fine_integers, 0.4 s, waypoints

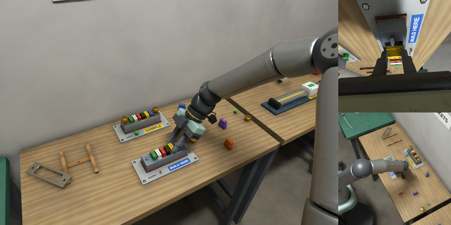R 515 24 64, 1 59 -81, -100 1 0, 28. Camera 83 303 632, 66 -40 -64, -49 -87 3
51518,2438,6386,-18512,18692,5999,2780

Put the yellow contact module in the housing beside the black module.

51519,2433,5852,-18515,18691,5996,0
